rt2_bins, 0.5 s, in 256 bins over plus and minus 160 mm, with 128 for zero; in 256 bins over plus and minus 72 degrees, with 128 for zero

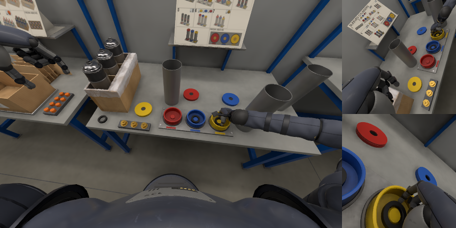R 500 -308 736, 0 0 -100, 98 -18 0, 37, tips 15 10 125, 15 81 125, 6 45 63, -10 42 56, -22 41 51. L 381 330 1154, 0 0 -100, -71 71 0, 46, tips 15 -5 125, 15 -89 126, 6 -44 74, -10 -40 66, -22 -39 60. Base. Head 0 55. Camera 122 0 1346, 57 0 -82, 0 -100 0

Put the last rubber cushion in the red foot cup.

0 128 127 142 128 128 128 151 128 128 128 128 129 128 128 127 132 128 128 130 128 128 130 134 133 112 128 128 132 131 128 128 128 128 128 128 128 128 128 128 128 128 128 128 128 128 128 128 128 128
